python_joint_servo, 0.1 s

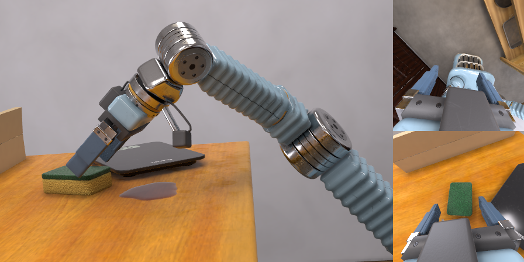R joints 28 26 54 45 -83 89 46, 581 -511 972, 42 -60 -68, -82 -58 0, 94. L joints -30 13 -7 59 -19 115 16, 425 202 948, 0 0 -100, 0 -100 0, 94. Torso joints 242. Camera 1046 302 1146, -63 -76 -16, -76 65 -8
right.servo_j([0.485, 0.446, 0.940, 0.778, -1.453, 1.551, 0.801])
right.gripper.move(0.094)
left.servo_j([-0.520, 0.219, -0.118, 1.036, -0.328, 2.008, 0.281])
left.gripper.move(0.094)
torso.move(0.242)

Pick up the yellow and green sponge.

right.servo_j([0.531, 0.458, 0.941, 0.809, -1.442, 1.504, 0.817])
left.servo_j([-0.520, 0.219, -0.118, 1.034, -0.328, 2.010, 0.281])
